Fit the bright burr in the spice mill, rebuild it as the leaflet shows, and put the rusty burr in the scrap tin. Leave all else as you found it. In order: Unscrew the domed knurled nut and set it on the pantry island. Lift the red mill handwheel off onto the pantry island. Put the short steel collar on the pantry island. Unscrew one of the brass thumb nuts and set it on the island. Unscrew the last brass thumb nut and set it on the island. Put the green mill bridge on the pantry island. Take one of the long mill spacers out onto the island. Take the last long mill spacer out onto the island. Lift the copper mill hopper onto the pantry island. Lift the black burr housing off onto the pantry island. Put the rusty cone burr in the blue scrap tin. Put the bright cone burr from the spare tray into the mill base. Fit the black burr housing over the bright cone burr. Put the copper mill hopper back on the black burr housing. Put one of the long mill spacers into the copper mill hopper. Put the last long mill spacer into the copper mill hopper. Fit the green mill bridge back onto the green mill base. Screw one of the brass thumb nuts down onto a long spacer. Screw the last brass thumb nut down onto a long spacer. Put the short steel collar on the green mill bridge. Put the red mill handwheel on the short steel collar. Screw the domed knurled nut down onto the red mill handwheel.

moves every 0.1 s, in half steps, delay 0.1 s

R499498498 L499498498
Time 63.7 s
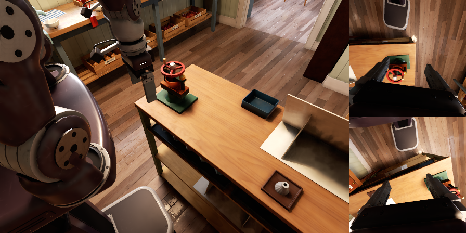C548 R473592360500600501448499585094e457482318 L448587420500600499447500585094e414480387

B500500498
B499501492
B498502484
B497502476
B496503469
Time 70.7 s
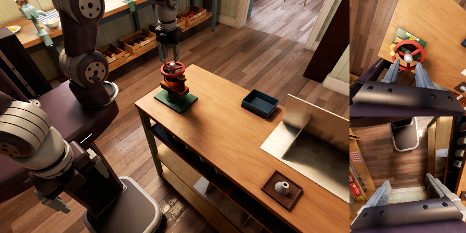C548 R442609294501600500567499574094e397499296 L491614434500600499589500454042e460505398

hold
hold
L497500499
hold
L499506498500502500500
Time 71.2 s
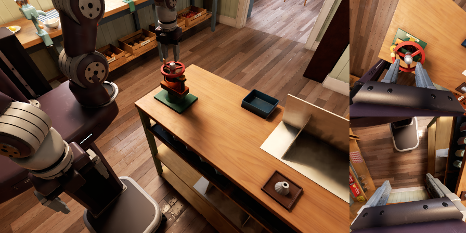C548 R442609293501600500567499574094e397499296 L491614434500600500589500454042e460506399

L502516496502502499500
L502528496
L501538497
L500534500
L499522498
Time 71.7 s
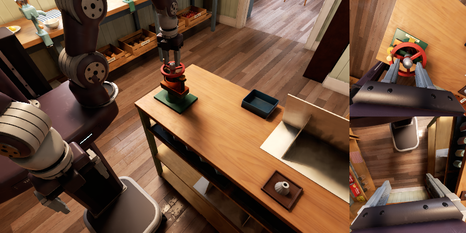C548 R442609293501600500567499574094e397499296 L492621434500600500589500453042e463508402

L497512499
hold
L499500498
L499498498500500500460
L499498498500500500460
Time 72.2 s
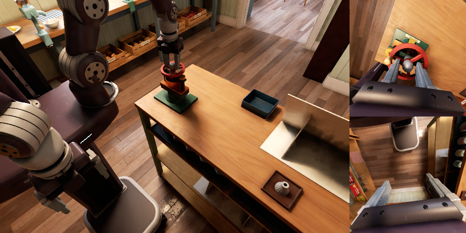C548 R442609293501600500567499574094e397499296 L492624434500600500589500453042e464510403

L499500498500500500469
hold
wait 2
L499500498500452500500
L499500498499402498500
L499498498499386498500
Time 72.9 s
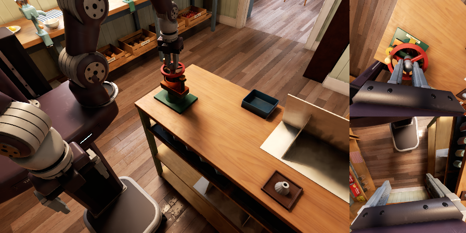C548 R442609293501600500567499574094e397499296 L492624434500600500594500467026e464510403

L499498498499382498500
L499498498501382497500
L499498498501384497500
L499498498501384497500
L499498498501384497500
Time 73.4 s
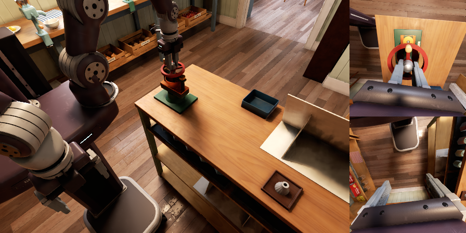C548 R442609293501600500567499574094e397499296 L492624434499600500572500570025e464510403

L499498498501384497500
L499498498501384497500
L500498500501384497500
L500498500501384497500
L500498500501382497500
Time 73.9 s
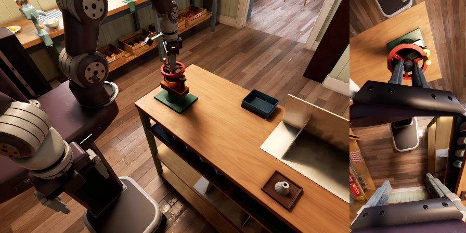C548 R442609293501600500567499574094e397499296 L492624434499600500469500595025e464511403

L500498500501382497500
L500498500501384497500
L500498500502384496500
L500498500502384496500
L500498500501384497500
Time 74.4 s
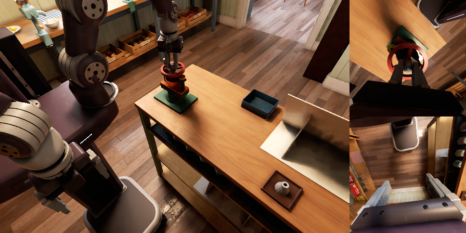C548 R442609293501600500567499574094e397499296 L492624434500600500401500514025e464511403

L500498500501384497500
L498498501501384497500
Re500502500 L497498499501384497500e503494505
L497498499501384497500
L497498499501382497500
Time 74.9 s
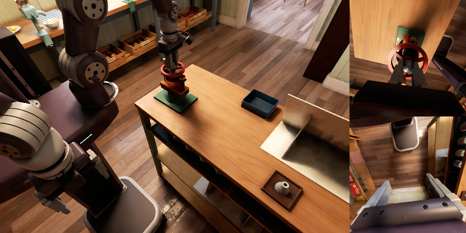C548 R442609293501600500567499574094e396499296 L492624434499600500444499417025e464510403

L497498499501384497500
L497498499502384499500
L497498499502392499500
L499498498502432499500
hold
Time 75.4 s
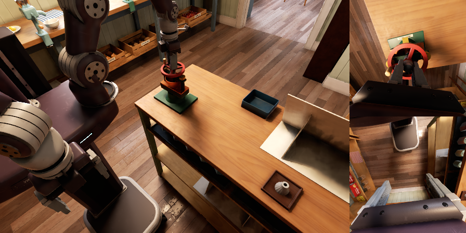C548 R442609293501600500567499574094e396499296 L492624434500600500547500412025e464510404

hold
L499500498502500499500
hold
L497500499502508499515
L497500499502550499513
L499498498501594502500
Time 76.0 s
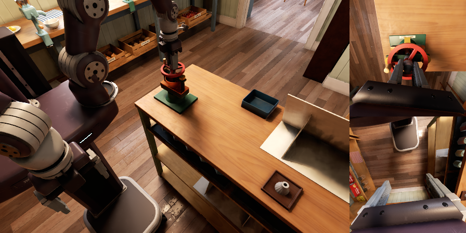C548 R442609293501600500567499574094e396499296 L492624434500600500554500416039e464510404

L499496498501614502500
L499498498500618500500
L497498499500616500500
L497498499501616502500
L499498498501618502500
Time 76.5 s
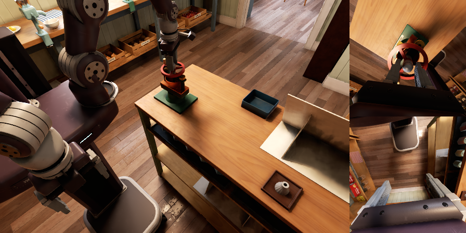C548 R442609293501600500567499574094e396499296 L492624434500600500457500410038e464510403

L499498498500618500500
L499498498500616500500
L499498498501616502500
L499498498501618502500
L497498499501616502500
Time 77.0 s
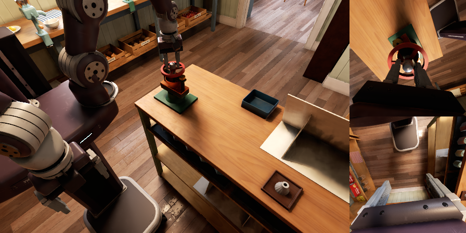C548 R442609293501600500567499574094e396499296 L492624434500600501400500500038e464510403

L497498499501616502500
L499498498501616502500
L499498498499618503500
L499498498499616503500
L499498498500616500500
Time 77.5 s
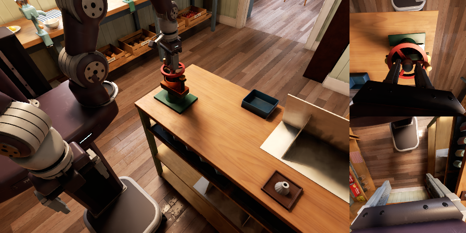C548 R442609293501600500567499574094e396499296 L492624434500600500456500590038e464510403

L499498498500616500500
L496498498501616502500
L497498499501618502500
L499498498500616500500
L499500498500616500500
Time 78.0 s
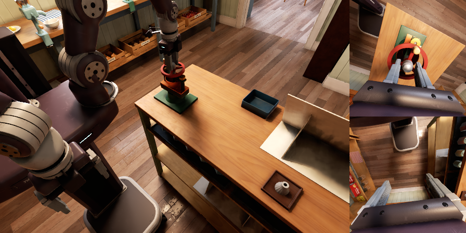C548 R442609293501600500567499574094e396499296 L492624434500600500562500578038e464510403

L499498498503616501500
L499498498503600501462
L499498498500518500500
L497498499499430498500
L499498498499390498500
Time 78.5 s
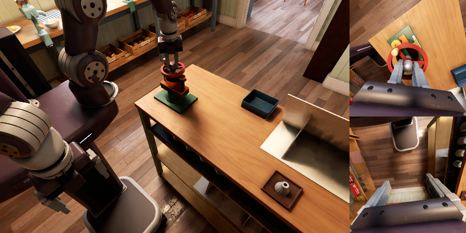C548 R442609293501600500567499574094e396499296 L492624434500600500599500510027e464510403

L499498498499382498500
L499498498501382497500
L499498498501384497500
L499498498499382498500
L499498498499382498500
